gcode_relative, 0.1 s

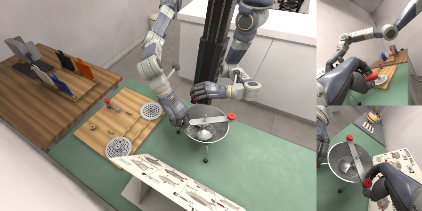R 587 167 173, 0 0 -100, 12 99 0, 31, tips 15 24 124, 24 70 126, 6 70 125, -10 39 65, -21 39 59. L 388 136 143, 23 -71 -66, -52 49 -70, 17, tips 15 -31 124, 21 -63 125, 4 -63 125, -13 -62 122, -28 -61 109. Base. Camera 916 357 710, -49 -43 -76, -60 80 -5

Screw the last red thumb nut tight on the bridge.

T1 G91 G1 X0.0 Y0.0 Z0.0 A0.0 B0.0 C0.0 S31.1
T1 M100 (index) 0.0 -1.0 0.0
T1 M100 (ring) 0.0 1.0 0.5
T2 G91 G1 X0.0 Y0.0 Z0.0 A0.0 B0.0 C0.0 S2.4
